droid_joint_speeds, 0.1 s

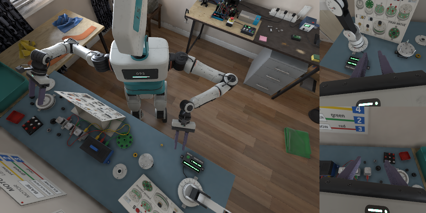R joints 105 132 -68 131 -103 86 34, 250 -616 351, 53 -45 -72, -65 -76 0, 80. L joints 83 65 -86 129 -137 64 65, 535 218 226, 73 -13 -67, -18 -98 0, 36. Torso joints 375. Base. Camera 668 83 1100, -42 3 -91, 4 100 1

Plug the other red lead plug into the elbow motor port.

[0.00, -0.01, 0.03, 0.00, 0.02, 0.02, 0.00, 0.38, 0.00, 0.00, 0.00, 0.00, 0.00, 0.00, 0.00, 0.72, 0.000, 0.000, 0.000, 0.00]
